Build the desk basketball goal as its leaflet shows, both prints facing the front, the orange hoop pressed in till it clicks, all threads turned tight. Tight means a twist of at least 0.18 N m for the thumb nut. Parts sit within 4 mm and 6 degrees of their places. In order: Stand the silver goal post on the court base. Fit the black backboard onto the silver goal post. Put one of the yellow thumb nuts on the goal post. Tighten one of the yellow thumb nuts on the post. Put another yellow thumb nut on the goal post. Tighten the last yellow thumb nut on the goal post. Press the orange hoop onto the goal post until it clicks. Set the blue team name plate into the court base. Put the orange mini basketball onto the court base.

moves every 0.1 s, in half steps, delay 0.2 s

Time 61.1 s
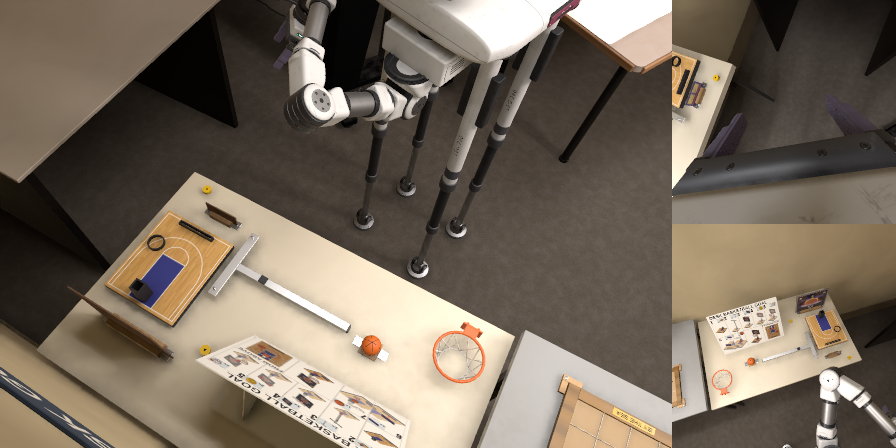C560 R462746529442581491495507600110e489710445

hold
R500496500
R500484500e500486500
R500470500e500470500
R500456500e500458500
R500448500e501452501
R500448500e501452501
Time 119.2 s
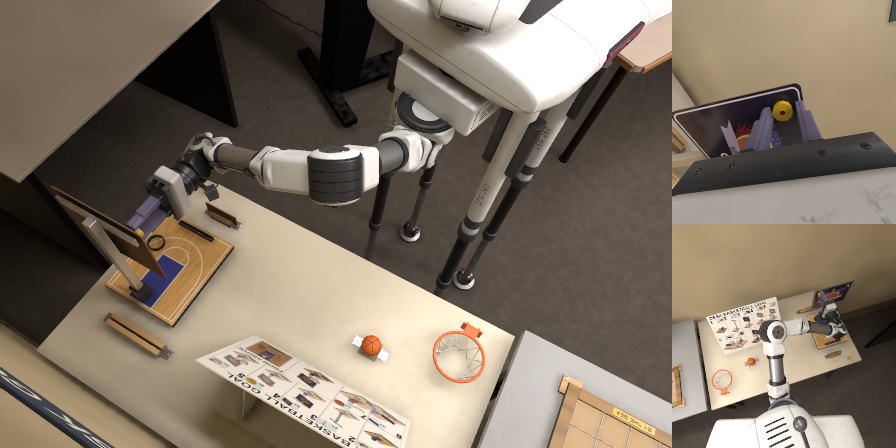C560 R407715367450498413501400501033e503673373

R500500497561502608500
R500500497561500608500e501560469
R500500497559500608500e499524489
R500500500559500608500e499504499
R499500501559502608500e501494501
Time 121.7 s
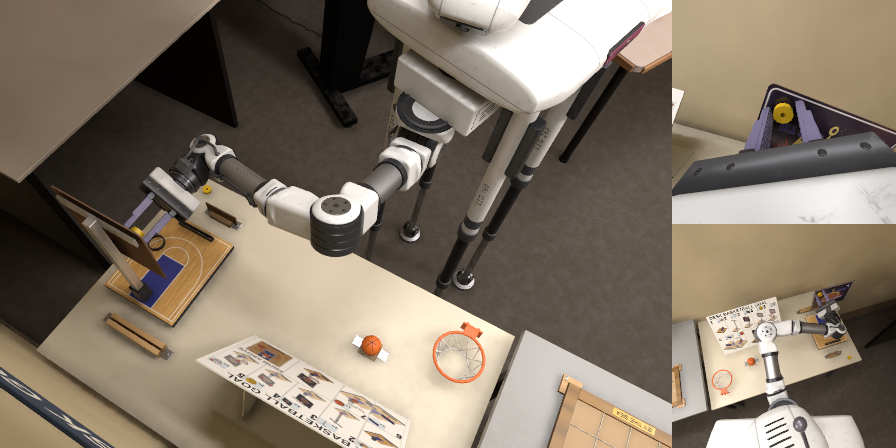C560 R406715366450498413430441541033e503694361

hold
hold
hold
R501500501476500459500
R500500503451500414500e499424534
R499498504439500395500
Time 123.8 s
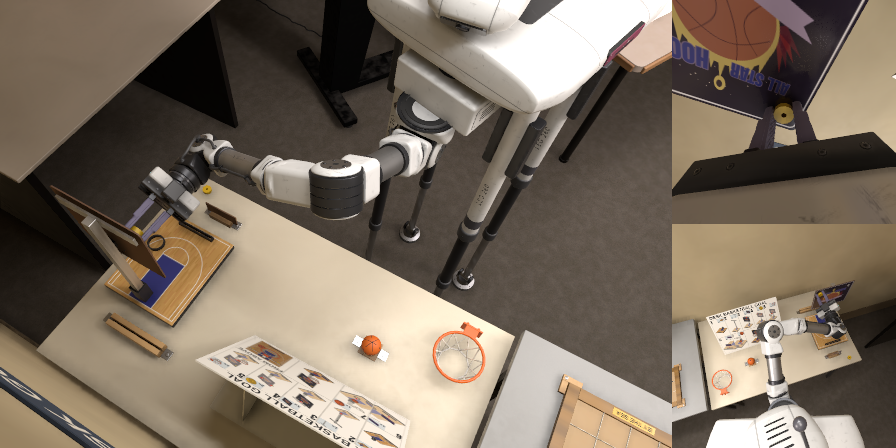C560 R406715366450499414576546455025e503678369

R500502500440498394500e499500501
R500502500440498394500e497498503
R500502500440498394500e499498501
R500500503440498394500e499504499
R500500503440498394500e499496504
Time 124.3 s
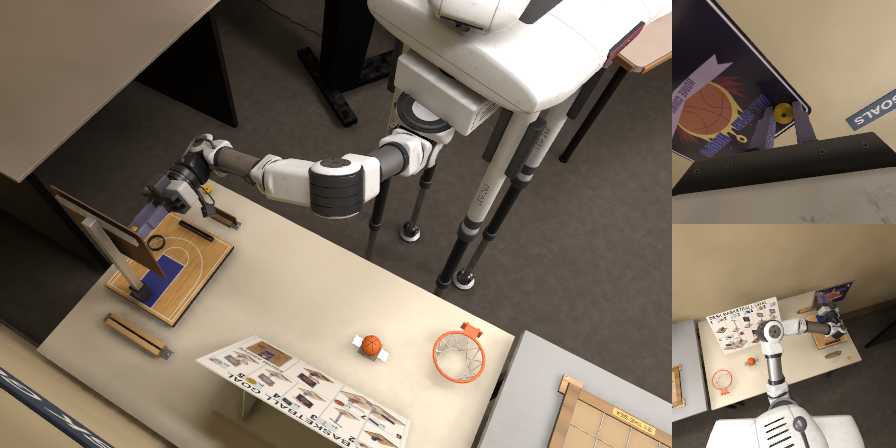C560 R406715366450499414570441460025e503677370

R499500501442498401510e497474521
R500500503463498437508
R500500503485500475500
hold
hold
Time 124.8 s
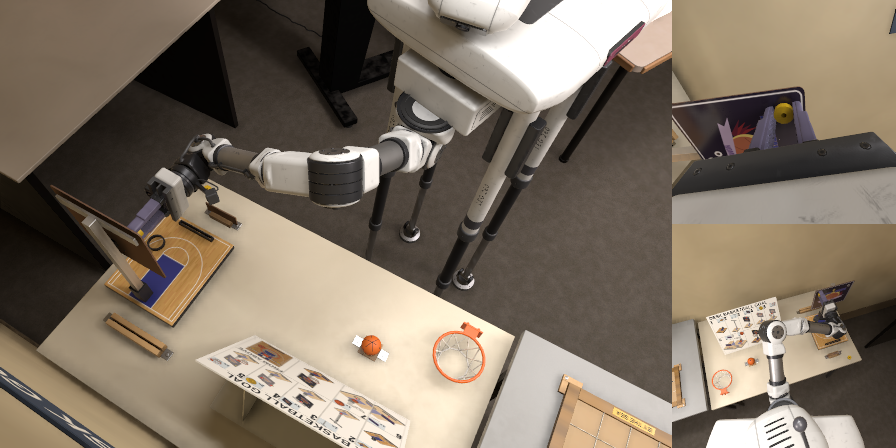C560 R406715366450499413506400498027e503674373

hold
R501500499506500508500
R500500497526500543500
R500500497546500583500e502558459
R500502497558500602500
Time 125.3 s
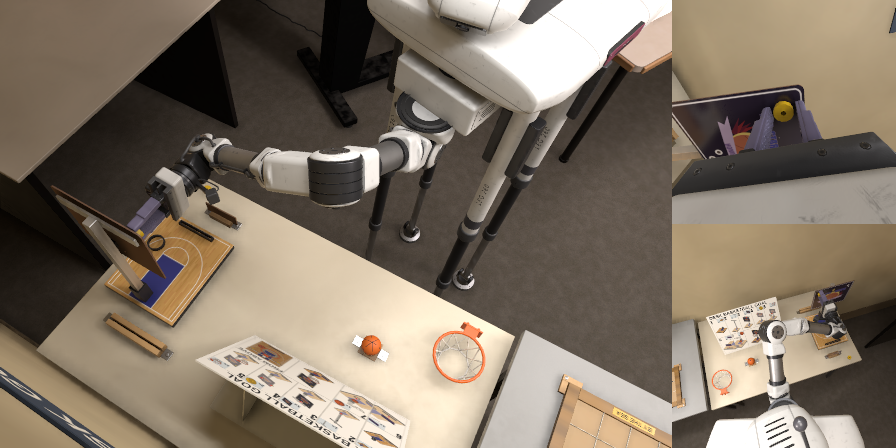C560 R407715366450499414511401495033e503673373

R500502497561502608500
R501498499560502609500e501558469
R501500499559500608500e499530486
R500500500560502606500e499506499
R499500501561502608500e501496501
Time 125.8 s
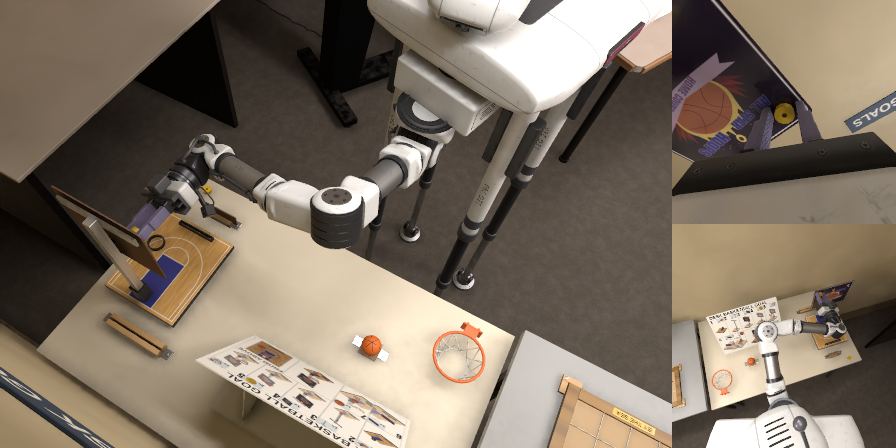C560 R406715366450499413580462454033e504690363

R500498500560502609500e501494501
R500500500560502609500e499498501
R500500500560502606500e500498500
R500500500561502608500e499500501
R500500500561502608500e499508499
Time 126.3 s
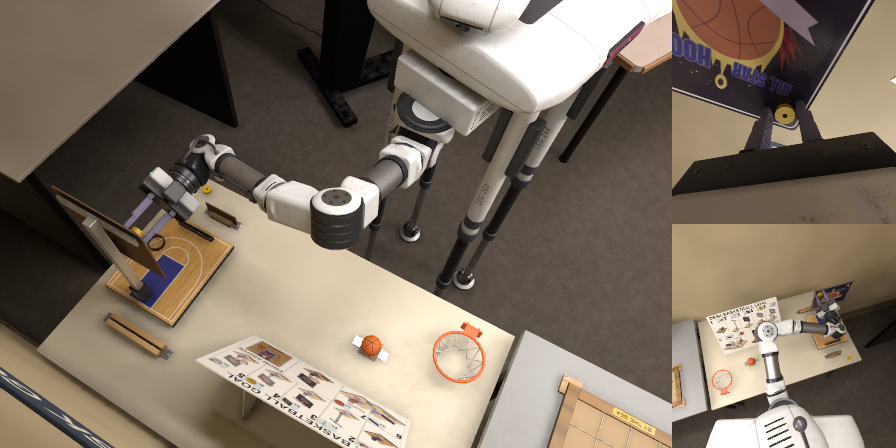C560 R406715366450498414564567461033e504690362

R500500500561502608500e500508497
R500500500561502608500e501502499
R500500500561502608500e499500501
R500500500560500606500e499500501
R501500499560500606500e499500501
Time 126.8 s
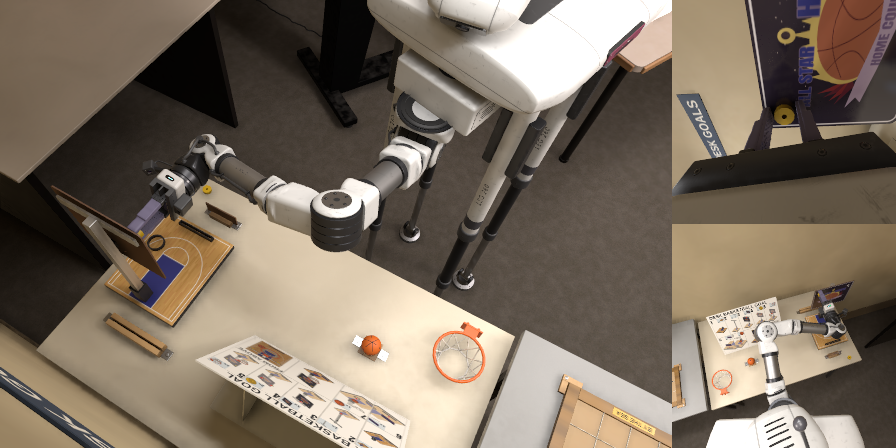C560 R406715366449498414475596513033e504691362

R500500500560502609500e500500500
R500500500560502609500e500498500
R500500500561502608500e499498501
R500500500561502608500e499498501
R500500500561502608500e499500501
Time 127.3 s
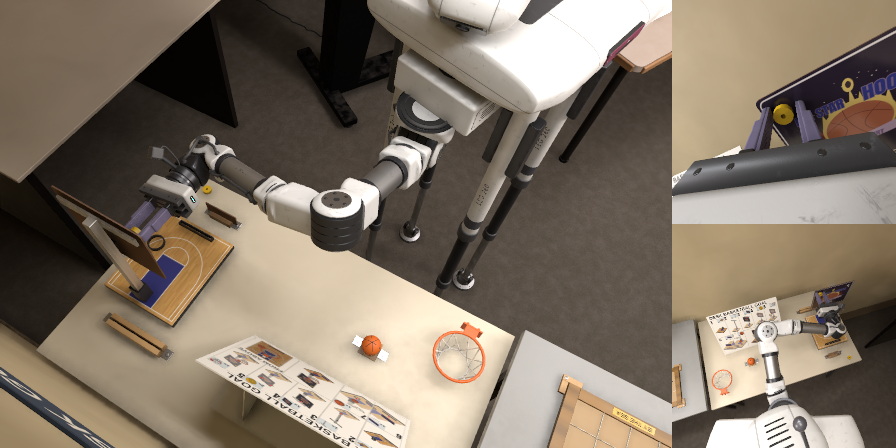C560 R406715366450498414415517549033e504691362

R500502500557500601467e498520493
R500502500537500563500
R501502499515500525500
R501498499502500504500
hold
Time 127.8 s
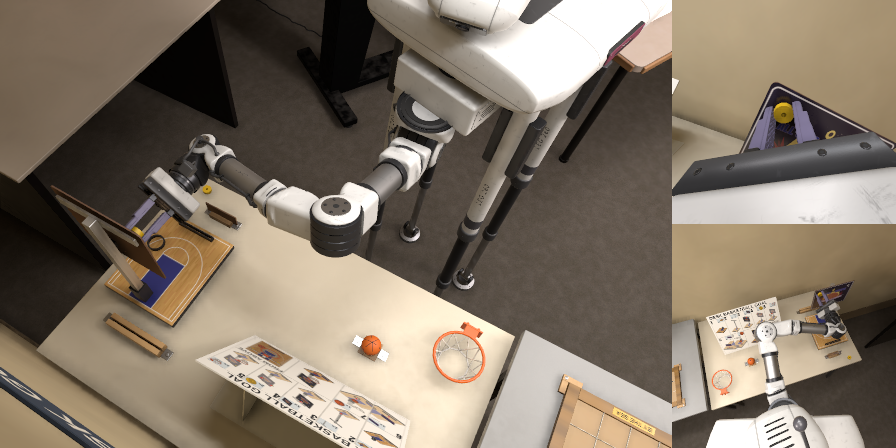C560 R406715366450499414435434539024e503694361

hold
hold
hold
hold
R501496501
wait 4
R500498500474500457500
R500498503451500414500
R500496503439498395500e498410547
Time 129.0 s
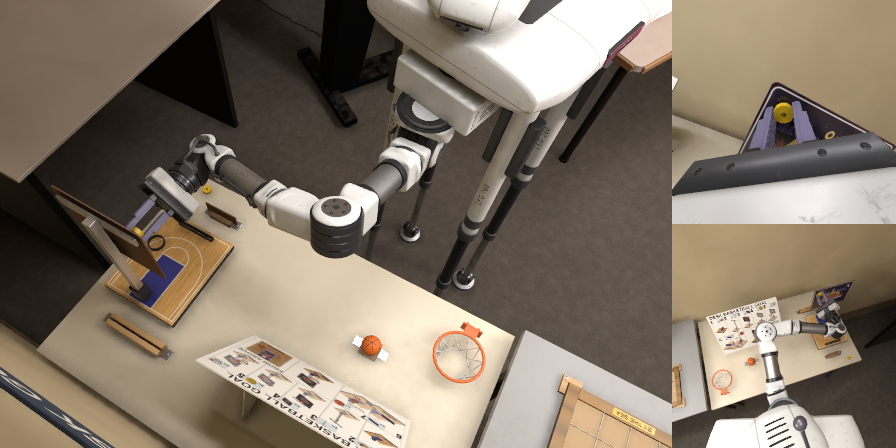C560 R406715366450499413435434539024e504694361

R500498503440498394500e498430541
R501498501439498392500e500458527
R501498501439498392500e500486508
R501498501439498392500e500500500
R501498501440498394500e501504496
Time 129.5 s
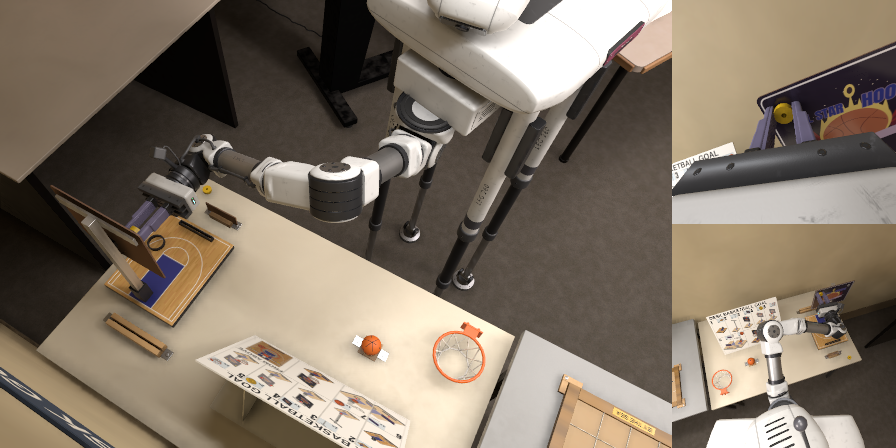C560 R406715366450498414417529548023e503678369

R501498501439498392500e501498501
R501498501439498392500e501496501
R501498501439498392500e501496501
R501498501439498392500e500498500
R501498501439498392500e500500500
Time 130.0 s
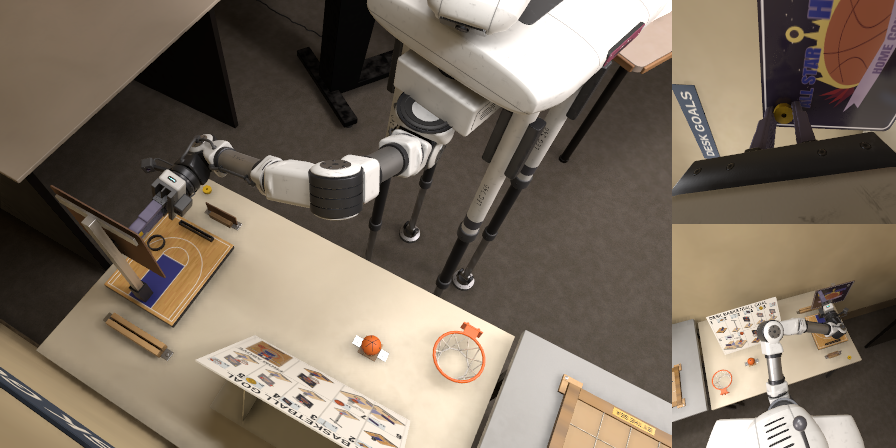C560 R406715366450498414486599506023e503678369

R501498501439498392500e500504497
R501498501439498392500e500500500
R501500501439498392500e499498501
R501500501439498392500e500500500
R501500501439498392500e499498501
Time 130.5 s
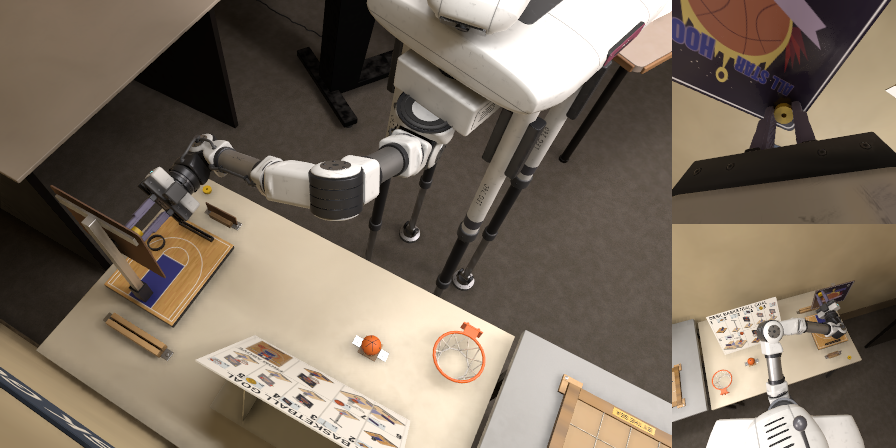C560 R406715366450499414571557458023e503678369

R501500501439498392500e500500500
R501500501439498392500e499504499
R501498501439498392500e500506497
R501498501439498392500e499498501
R501498501439498392500e500496503
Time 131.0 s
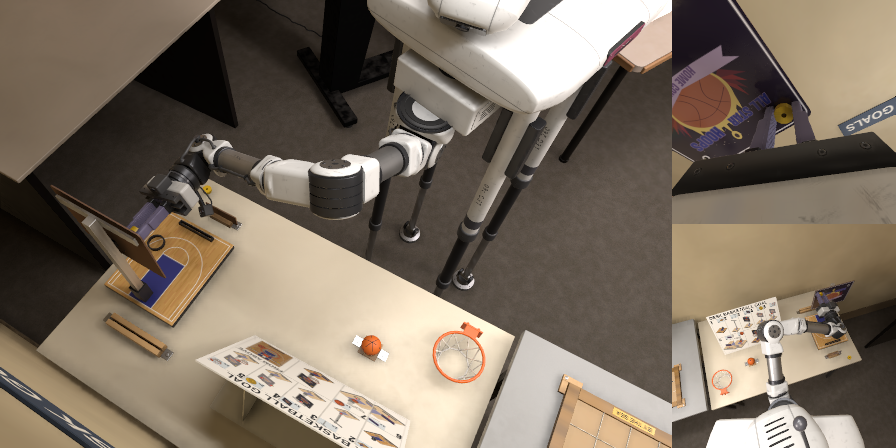C560 R406715366450499413576451457023e503678369

R500498503443498399510e499484513
R500498503463500437500
hold
R503498503497500497500
hold
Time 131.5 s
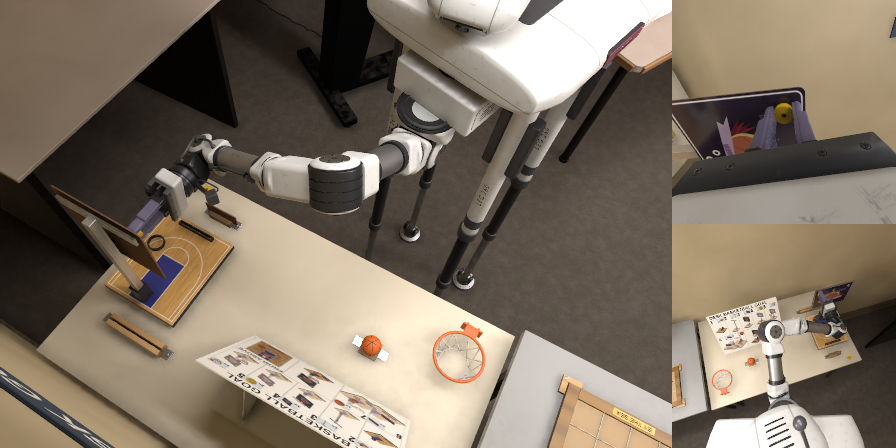C560 R406715366450499413507400497023e503675371

hold
R499502499505500507500
R499502499526500543500
R500500500546502583500e502560459
R500502497558502602500
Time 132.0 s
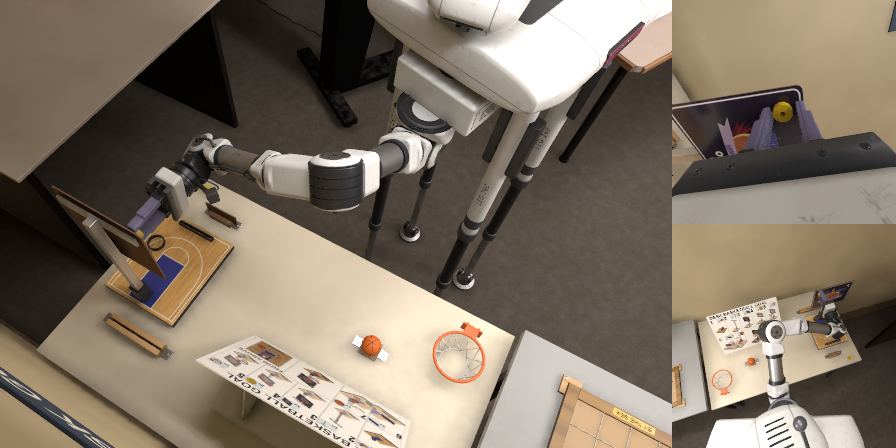C560 R407715366450498413507400498033e503675371

R501502496561502608500e503568462
R503498497561500608500e502538480
R501498501559500608500e500512494
R500500500559502608500e500500500
R499502499560502609500e500506497
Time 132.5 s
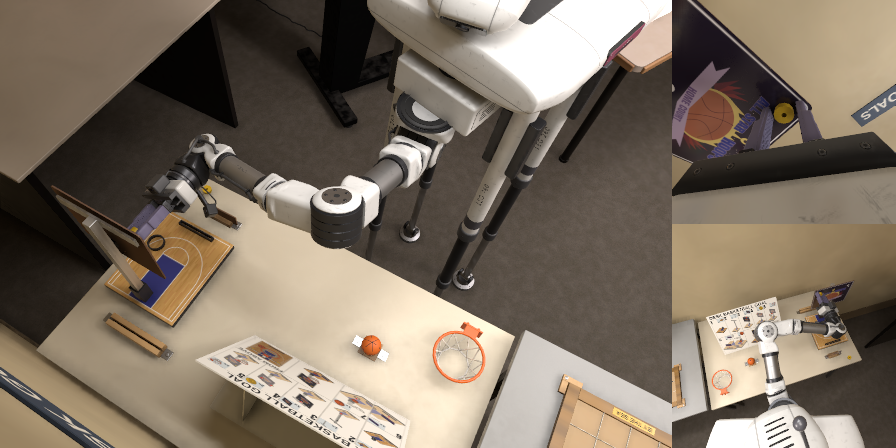C560 R407715366450499413576452456033e504690362

R500500500561502608500e501508496
R500500500561502608500e501504499
R500500500561502608500e503496500
R500500500561502608500e500498500
R500498500560502606500e500500500
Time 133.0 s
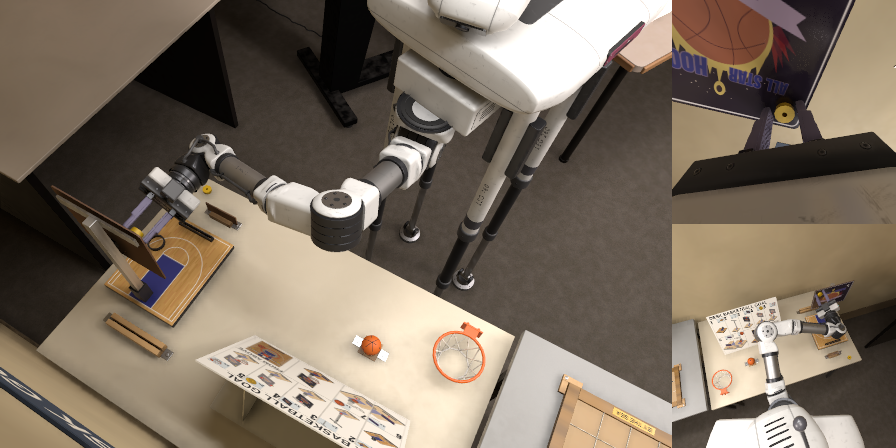C560 R407715366450498414570558458033e504691362

R500500500560502606500e500500500
R500500500560502609500e499500501
R500500500560500609500e499498501
R500500500561502608500e499500501
R500500500561502608500e501496501
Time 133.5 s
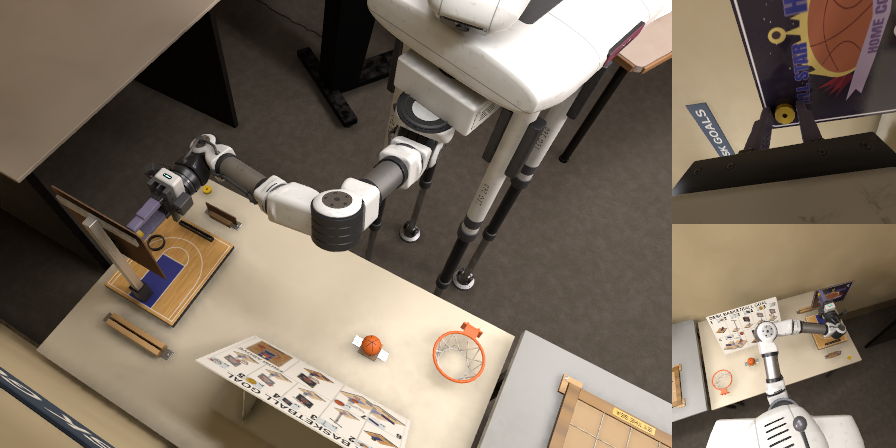C560 R407715366449498414485599507033e504691362

R500500500561502608500e500498500
R500500500561502608500e499500501
R500500500561500608500e499500501
R500500500561500608500e499498501
R500498500559502608500e498510496
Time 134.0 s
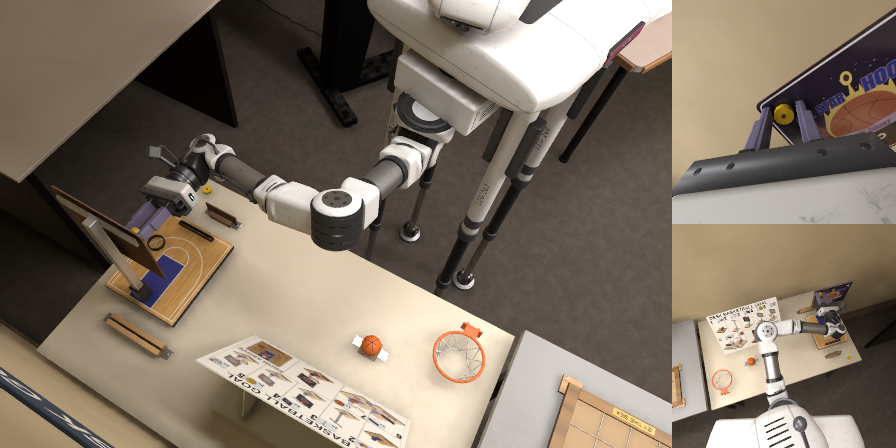C560 R406715366449498414417528548033e504690362

R500500500554502601467e501514493
R500502500537500563500e500510497
R500500500515500525500
hold
hold
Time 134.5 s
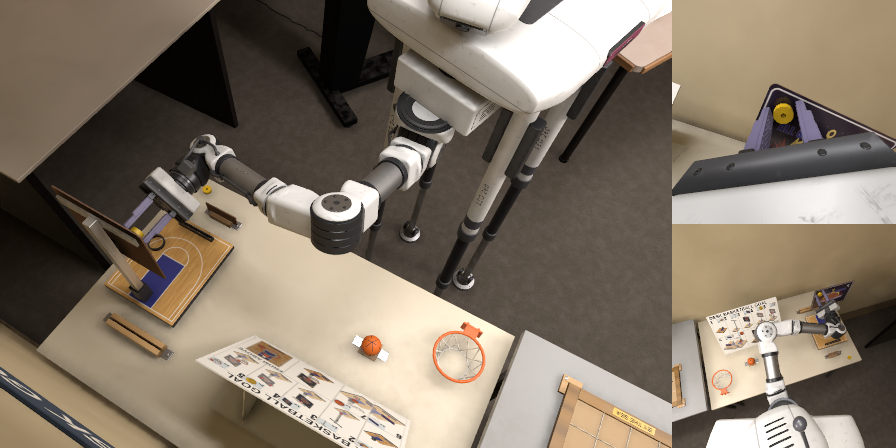C560 R407715366450498413434436539033e504692361

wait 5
R500502500
hold
hold
R499502501477500457500
R497502503451500414500e497428536
R497502503440498394500
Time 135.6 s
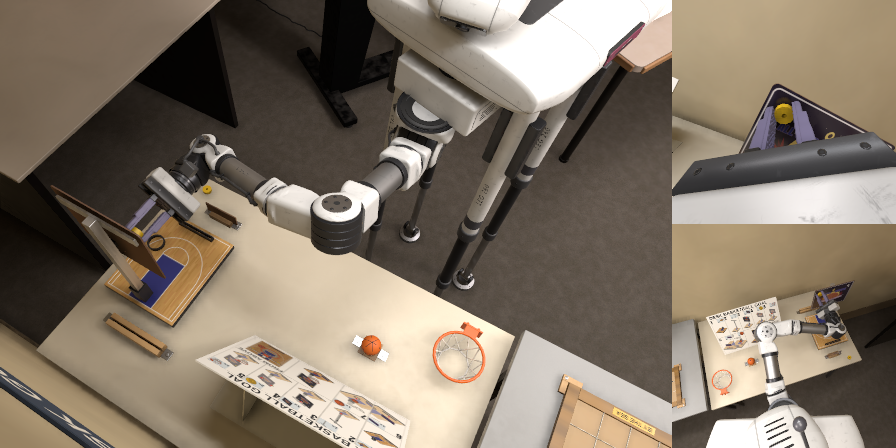C560 R407715366450498413434436540024e504693361

R499502501439498392500e496440537
R499502501440498391500e498470520
R499502501440498391500e500492506
R499502501439498392500e500504497
R500502500440498394500e501500499
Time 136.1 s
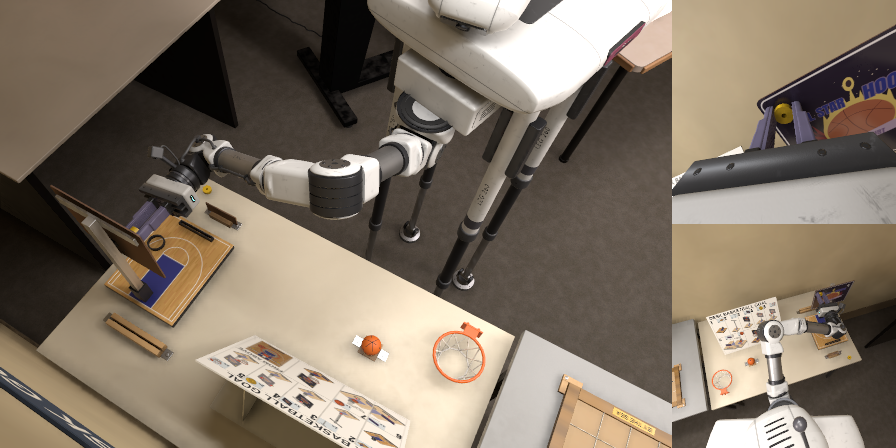C560 R406715366450498413420540545023e503678370

R500500500440498394500e500498500
R500500500439498392500e501502499
R500500500439498392500e500508494
R501500501439498392500e500502500
R501500501439498392500e499498501
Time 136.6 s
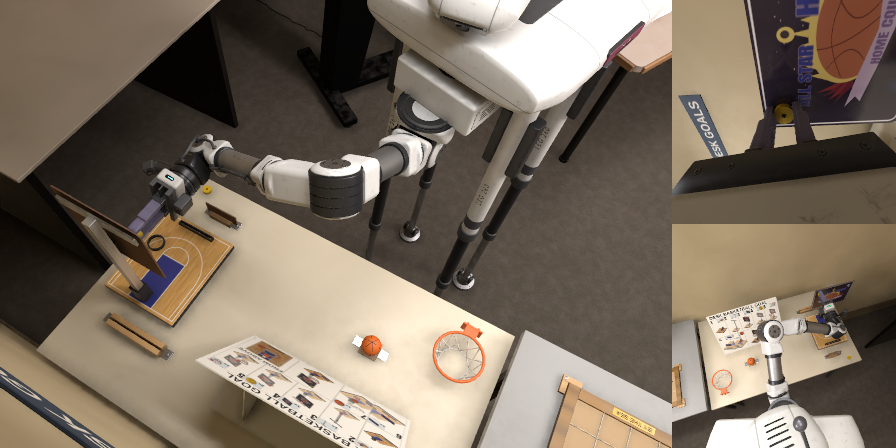C560 R406715366449498414495600501023e503677370

R499500501439498392500e499500501
R499500501439498392500e497498503
R501500501439498392500e499500501
R501500501439498392500e499502499
R501498501439498392500e499500501
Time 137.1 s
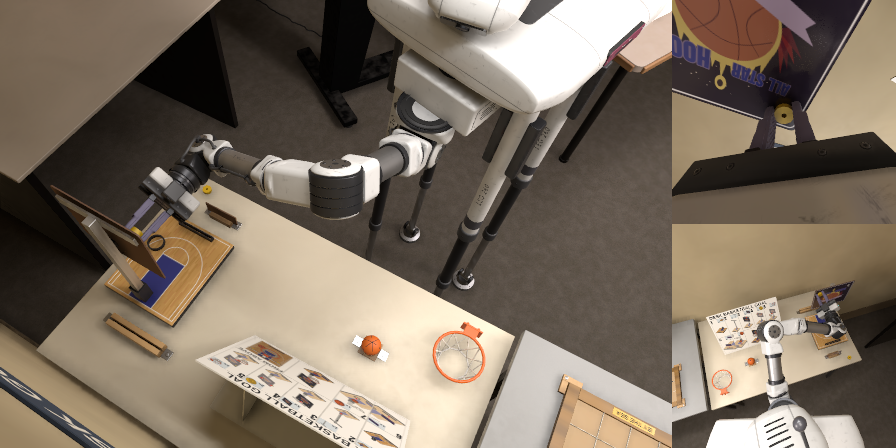C560 R406715366450499414576548455023e503677370

R500498500439498392500e497500503
R499498501439498392500e499502501
R501500501439498392500e499500501
R501500501439498392500e499498501
R501500501439498392500e497496503
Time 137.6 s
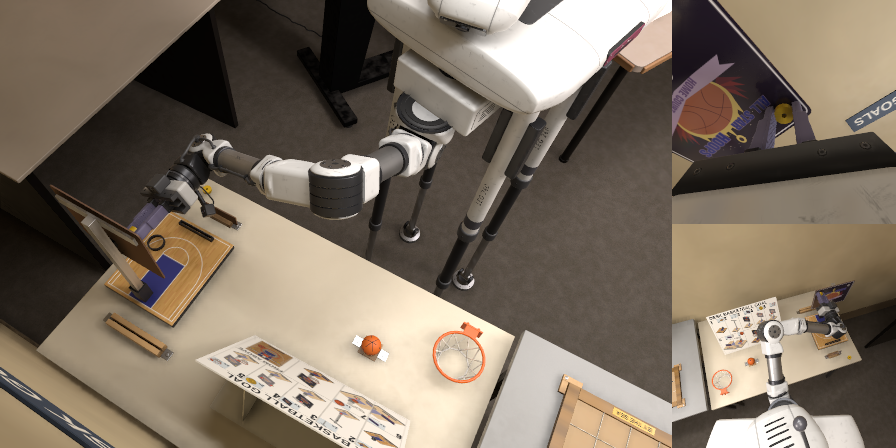C560 R406715366450499413571442460023e503677370

R500500503442500401510e498480517
R500500503463500437500
R500500503485500475500
hold
R501500499503500508500
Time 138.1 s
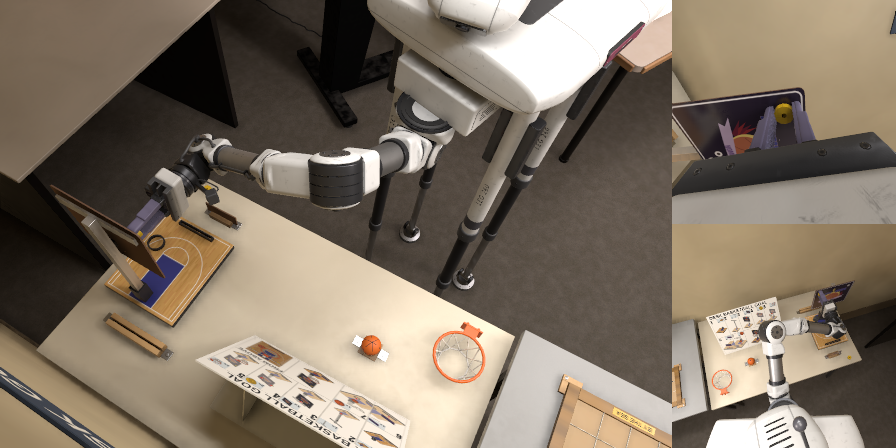C560 R406715366450499413506400498030e503674372

R501500499525500544500
R500500497548500581500e504558457
R500502497558502602500
R501502496561502608500
R500500500560502609500e502546474
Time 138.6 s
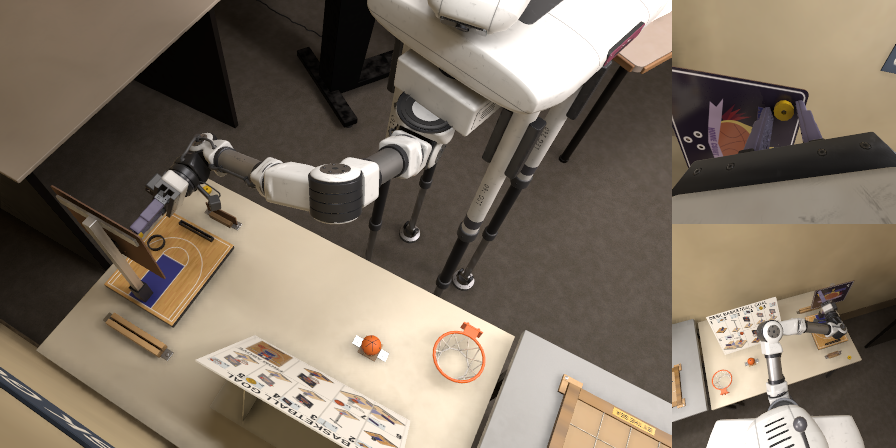C560 R406715366450499413543413477033e503679369

R500498500560500609500e498516493
R500498500559500608500e499500501
R500502500560502606500e501508496
R500502500560502606500e501508496
R500500500561502608500e500506497
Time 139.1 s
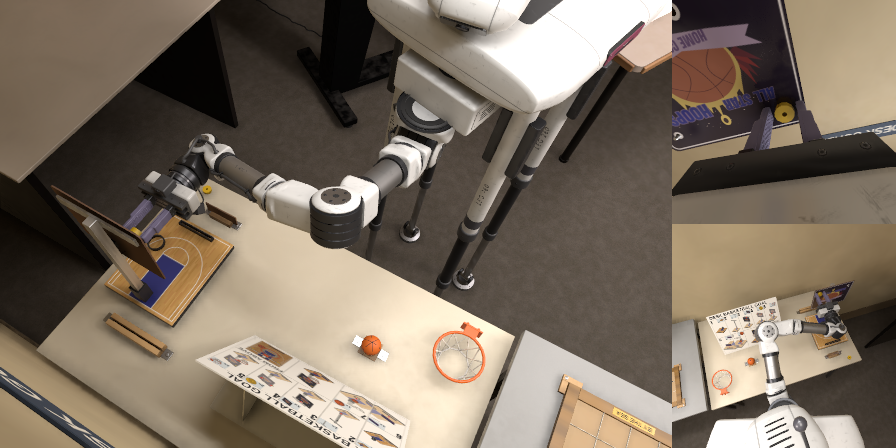C560 R406715366450498413587506450033e503690363

R500498500560502609500e500500500
R500500500560502609500e501494501
R500500500561502608500e501496501
R500500500561502608500e499500501
R500500500561502608500e500500500
